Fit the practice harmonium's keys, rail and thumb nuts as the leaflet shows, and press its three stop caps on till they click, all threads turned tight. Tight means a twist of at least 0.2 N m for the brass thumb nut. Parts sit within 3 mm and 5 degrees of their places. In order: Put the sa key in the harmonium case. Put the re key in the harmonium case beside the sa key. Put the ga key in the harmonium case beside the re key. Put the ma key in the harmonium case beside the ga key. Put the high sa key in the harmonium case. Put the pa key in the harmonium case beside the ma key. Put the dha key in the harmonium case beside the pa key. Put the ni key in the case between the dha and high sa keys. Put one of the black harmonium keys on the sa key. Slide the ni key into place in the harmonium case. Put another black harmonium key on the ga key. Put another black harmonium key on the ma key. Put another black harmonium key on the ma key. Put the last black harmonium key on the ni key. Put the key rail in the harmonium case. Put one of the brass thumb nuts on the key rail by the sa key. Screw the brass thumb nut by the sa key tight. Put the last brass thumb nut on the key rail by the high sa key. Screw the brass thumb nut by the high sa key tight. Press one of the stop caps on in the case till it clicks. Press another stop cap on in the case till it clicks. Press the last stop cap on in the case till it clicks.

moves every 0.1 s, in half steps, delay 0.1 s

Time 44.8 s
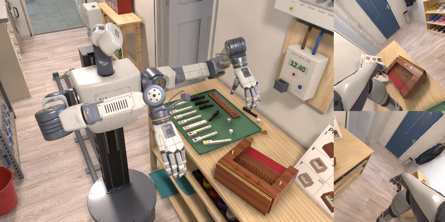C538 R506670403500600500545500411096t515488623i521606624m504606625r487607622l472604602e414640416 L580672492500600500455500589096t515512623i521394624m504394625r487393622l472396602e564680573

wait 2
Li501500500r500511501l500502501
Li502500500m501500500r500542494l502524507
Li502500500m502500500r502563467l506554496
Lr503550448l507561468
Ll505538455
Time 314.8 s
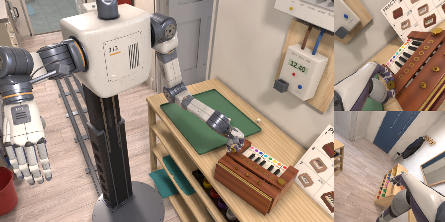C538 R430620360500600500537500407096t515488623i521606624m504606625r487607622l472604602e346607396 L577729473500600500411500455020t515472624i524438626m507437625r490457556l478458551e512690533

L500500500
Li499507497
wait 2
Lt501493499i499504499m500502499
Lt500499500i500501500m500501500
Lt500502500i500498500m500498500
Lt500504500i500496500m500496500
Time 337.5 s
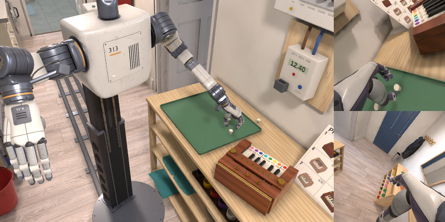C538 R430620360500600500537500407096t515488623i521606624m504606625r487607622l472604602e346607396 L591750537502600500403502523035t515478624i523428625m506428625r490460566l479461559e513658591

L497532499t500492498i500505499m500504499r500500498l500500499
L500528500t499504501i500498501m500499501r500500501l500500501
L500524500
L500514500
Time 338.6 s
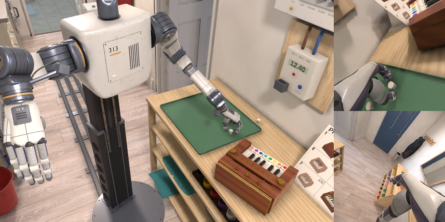C538 R430620360500600500537500407096t515488623i521606624m504606625r487607622l472604602e346607396 L591757537503600499403503523032t515477624i523430626m506430625r490460566l478461560e511664586

Lt500495500i500506500m500505500
Lt500496500i500506500m500505500
Lt500496500i500507500m500505500
Lt500495500i500507500m500505500
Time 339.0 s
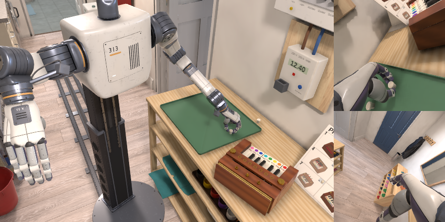C538 R430620360500600500537500407096t515488623i521606624m504606625r487607622l472604602e346607396 L591757537503600499403503523017t515470625i524438626m506437625r490460566l478461560e511664586

Lt501500500i500501499m500505500
Lt501493498i499505498m500503498r500500499
Lt502485495i499507497m500505497r500500497l501500497
Lt501484495i499507498m500504497
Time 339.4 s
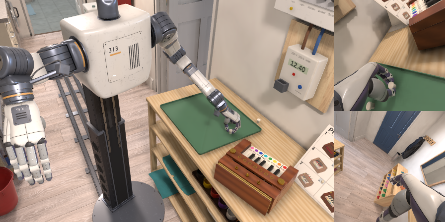C538 R430620360500600500537500407096t515488623i521606624m504606625r487607622l472604602e346607396 L591757537503600499403503523014t515470625i524441626m506441626r490460566l478461560e511664586

Lr500500497
L500494500t501487496r500500497l501500498
L500480500i498508497l500500498
L501452497m500506497r500500497l500500498
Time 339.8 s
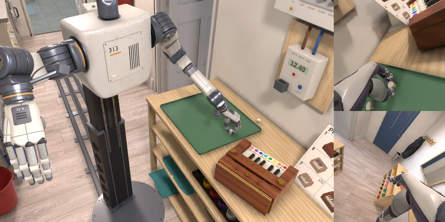C538 R430620360500600500537500407096t515488623i521606624m504606625r487607622l472604602e346607396 L591757537503600499403503523012t515468624i524441626m506440625r490460562l479461556e511664586

L502418489500504500500r500500497l500500498
L503394469500512500500e535430542
L503380441500522500500t502485495r500499498l500499498
L505382412501534502500t502483494i498509497m499507497l500499498
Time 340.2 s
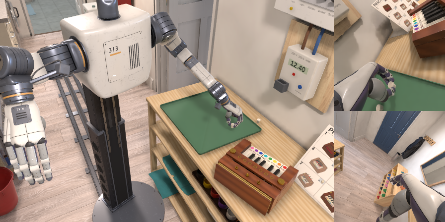C538 R430620360500600500537500407096t515488623i521606624m504606625r487607622l472604602e346607396 L591742535503600499403503526012t515468624i524441626m506440625r490460559l479460554e514655593

L506392386501542502500t502482494i498510497m499508497r499499498
L506416371501548502500r499499499l500499499
L506450365499550503500i498511496m500508497l500499499
L508478370501550502500r500498499e609478437
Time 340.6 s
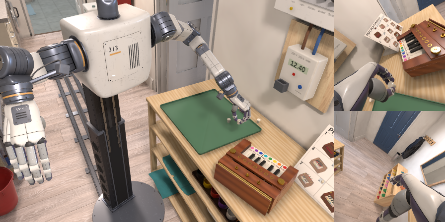C538 R430620360500600500537500407096t515488623i521606624m504606625r487607622l472604602e346607396 L592720513503600499414503552012t515467624i524441626m505440625r490459557l478459552e533640594

L510490381501546502500e572520432
L511496384500544500500e536562431
L507500378498546501500e526578417
L505502367498550501500e535570401
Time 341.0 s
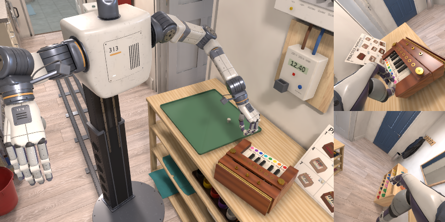C538 R430620360500600500537500407096t515488623i521606624m504606625r487607622l472604602e346607396 L594717488501600500436501577012t515468624i524442626m506440625r490457556l478459551e549643581

L508502364500552500500e541556388
L509508362500552500500
L509514362500552500500
L506520365500550500500
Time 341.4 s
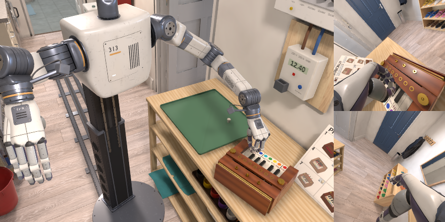C538 R430620360500600500537500407096t515488623i521606624m504606625r487607622l472604602e346607396 L595718461500600500467500594012t515468624i524442626m506440625r490457556l478459551e556656558

L506522382500544500500
L504524404499536498500
L504520437499524498500
L501512463499514498500
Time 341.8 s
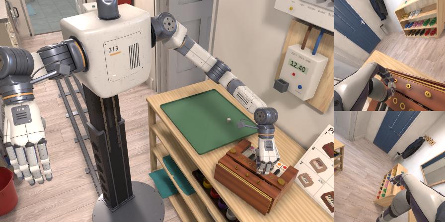C538 R430620360500600500537500407096t515488623i521606624m504606625r487607622l472604602e346607396 L597722436500600500498500600012t515467624i524442626m506440625r490457556l478459551e560662531

L501504485
L499502498500502500500
hold
L500500500
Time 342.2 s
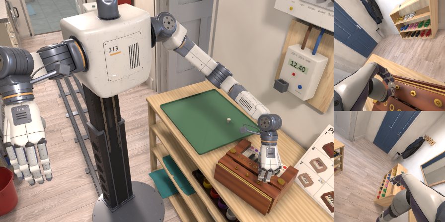C538 R430620360500600500537500407096t515488623i521606624m504606625r487607622l472604602e346607396 L597724431500600500505500600012t515468624i524442626m506440625r490457556l478459551e560662524

hold
hold
L497504499
L497506499497500499500
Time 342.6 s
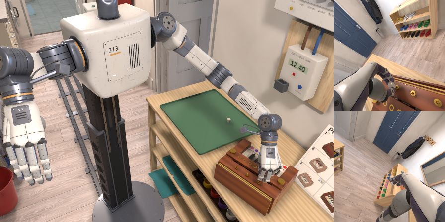C538 R430620360500600500537500407096t515488623i521606624m504606625r487607622l472604602e346607396 L597724431500600500505500600012t515468624i524442626m506440625r490457556l478459551e560662524

L498510501
L500510500
L500510500
L500510500
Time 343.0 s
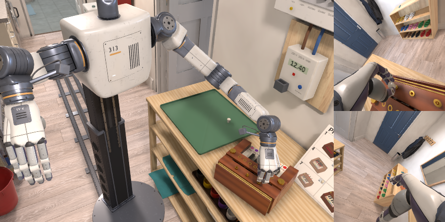C538 R430620360500600500537500407096t515488623i521606624m504606625r487607622l472604602e346607396 L596726431500600499505501600012t515468624i524442626m506440625r490457556l478459551e559663524

L500512500
L500512500
L500510500
L500508500
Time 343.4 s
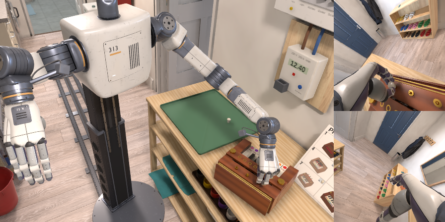C538 R430620360500600500537500407096t515488623i521606624m504606625r487607622l472604602e346607396 L596729431500600499505501600012t515468624i524442626m506440625r490457556l478459551e559664523

hold
L500500500
hold
hold
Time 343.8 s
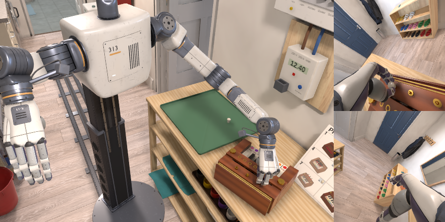C538 R430620360500600500537500407096t515488623i521606624m504606625r487607622l472604602e346607396 L596729431500600499505501600012t515468624i524442626m506440625r490457556l478459551e559664523

hold
hold
hold
hold
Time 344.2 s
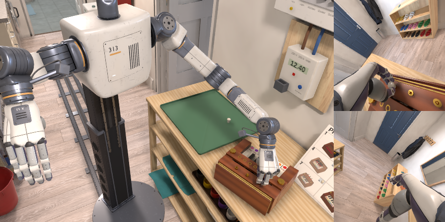C538 R430620360500600500537500407096t515488623i521606624m504606625r487607622l472604602e346607396 L596729431500600499505501600012t515468624i524442626m506440625r490457556l478459551e559664523

L499502498
L499504498
L500508500
L500510500
L500512500
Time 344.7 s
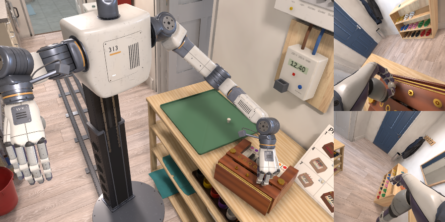C538 R430620360500600500537500407096t515488623i521606624m504606625r487607622l472604602e346607396 L596729431500600499505501600012t515468624i524442626m506440625r490457556l478459551e558664523

L500514500
L500518500
L500518500
L498520501t504481494i498509497m500506498
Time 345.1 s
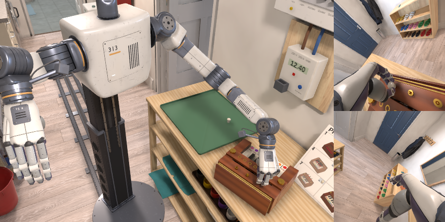C538 R429620360500600500537500407096t515488623i521606624m504606625r487607622l472604602e346607396 L596729431501600499505501600012t514468624i524442625m506441625r490457556l478459551e558664523

L498520501503500501500
hold
hold
L498514501t502489497i499505498m500503498
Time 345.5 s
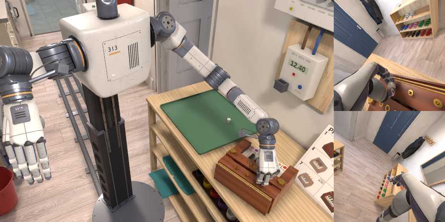C538 R429620360500600500537500407096t515488623i521606624m504606625r487607622l472604602e346607396 L596729431501600499505501600012t515469624i524442625m506441625r490457556l478459551e558664522

L498510501t500499500i500501500m500501500
Lt500502500i500498500m500498500
L498508501t500504500i500496500m500496500
L500494500t500506500i500490500m500492501r500501502l500501501
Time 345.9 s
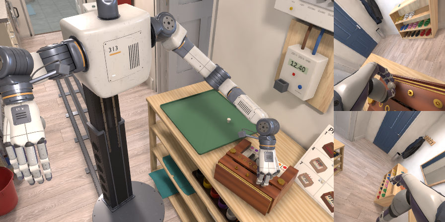C538 R430620360500600500537500407096t515488623i521606624m504606625r487607622l472604602e346607396 L596730431500600500505500600016t514471624i524441625m506439625r490457556l478459551e558664522

L501472502t501505500i500491500m500492500l500501503
L500458511500494500500t501502500m500495500r500502506
L499458526500486500500r500501504l501501506
L500474556500470500500t500499500
